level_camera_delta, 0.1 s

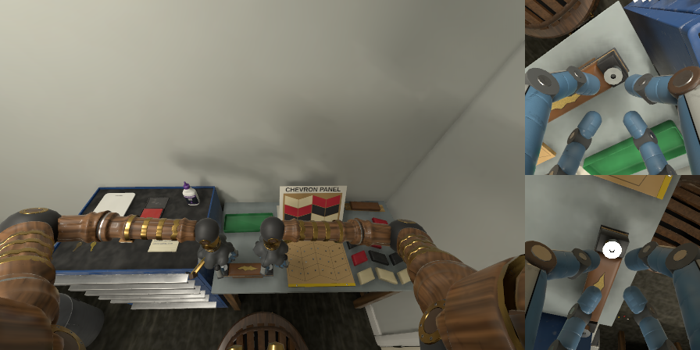R 35 842 280, 1 100 0, -45 0 -89, 44, tips 0 -32 179, 31 0 179, 0 32 179, -32 0 179. L -178 842 273, 0 100 -1, -97 0 -23, 44, tips 0 32 179, 32 0 179, 0 -32 179, -32 0 179. Base. Camera 1016, 0 73 68, 100 0 0

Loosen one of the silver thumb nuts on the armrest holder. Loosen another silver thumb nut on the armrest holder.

R498507498500500501499t500500500i501500501m500500501r500500501 L500506502501500500499t500500501i500500500m500500501r500500500 B500500500
